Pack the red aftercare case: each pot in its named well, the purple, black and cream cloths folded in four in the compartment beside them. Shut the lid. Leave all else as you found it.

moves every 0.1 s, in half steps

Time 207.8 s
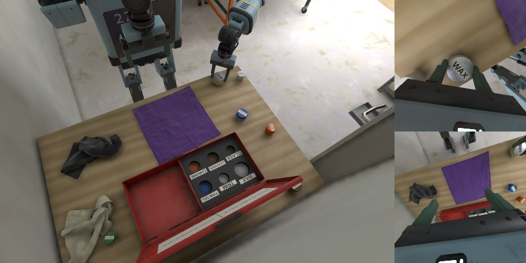C563 R468636382499600501591501542110e403540382 L538711430492597475405500532057e581636506

R492500451e472528454 L508450477
R488498443e468536448 L511450470
R484498437498500499500e460542445 L511452457
R475504427496500499500e453550441 L511468440
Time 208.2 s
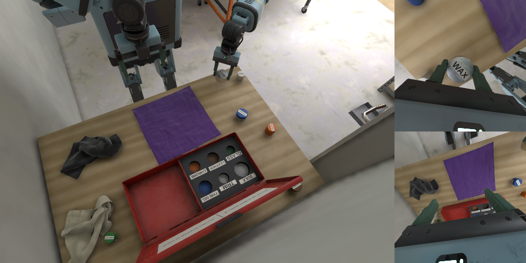C563 R465636370499600501591501542110e396548371 L540700423492597476405500532057e582635503

R471500422493500495500e444550448 L514474420
R467502418493500495500 L513480411
R466502418492498497500 L513482411
R467498418492498497500 L513480411
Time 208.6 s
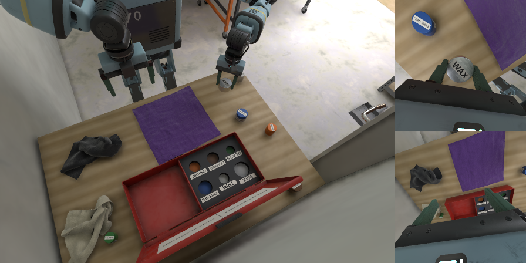C563 R458636352501600496591500543110e384557363 L543695405492597476405500532057e580647488

R467502418494500498500e456540476 L513484411e493522453
R466504418494500498500e456548474 L513484409e483518417
R466502416493498495500e462532487 L514480407
R464512417494498498500 L509492414
